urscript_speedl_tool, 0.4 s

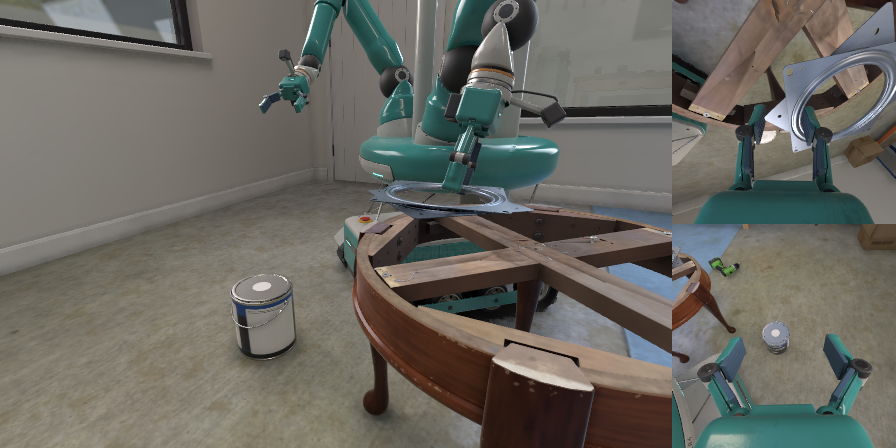R -155 -4 978, -33 52 -79, -93 -1 38, 96. L 180 113 512, -29 94 -16, -49 -29 -82, 46. Camera 566, -1 32 95, 100 3 0

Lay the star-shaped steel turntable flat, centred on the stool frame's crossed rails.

speedl(in_tool([0.000, 0.000, 0.000, 0.00, 0.00, 0.00]), a=5) # right
rq_move(0) # right
speedl(in_tool([0.183, -0.082, -0.015, 0.01, 0.16, -0.52]), a=5) # left
rq_move(161) # left
